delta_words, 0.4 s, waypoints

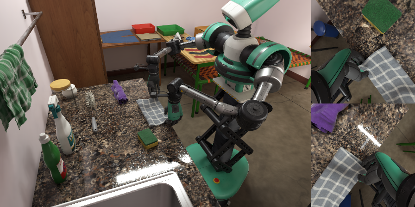R -15 654 1013, 22 75 -63, -25 67 70, 24, tips 15 27 124, 21 66 125, 4 67 126, -12 67 121, -28 69 109. L 53 655 819, -22 74 63, -24 -67 70, 25, tips 15 -27 125, 21 -67 125, 4 -67 125, -13 -67 121, -27 -69 109. Base. Camera 826, -1 57 82, 100 1 0

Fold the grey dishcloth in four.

R left 19 up 4 away 54 tipaway 0 open 1t500499500i500501500m500500500r500500500l501501500 L right 19 up 5 near 56 tipaway 0 open 1t500501500i500500500m500500500r500499500l500499500
